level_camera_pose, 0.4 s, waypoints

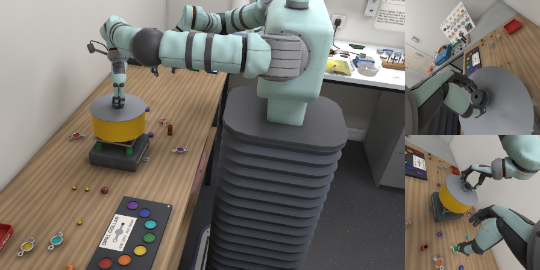R -88 569 1199, 0 100 0, -91 0 -41, 49, tips 13 8 105, 20 70 106, 5 71 105. L -220 594 1040, -4 99 12, -32 -12 94, 38, tips 13 -14 104, 20 -64 105, 6 -65 105. Base. Camera 822, 4 57 82, 100 -7 0
R478642550500600500409500459049t500500500i500500500m500500500 L445649510496599512468488594038t500500500i500500500m500500500 B500500500

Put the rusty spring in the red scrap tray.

R478642550500600500409500459050 L445648510489599505410488542037
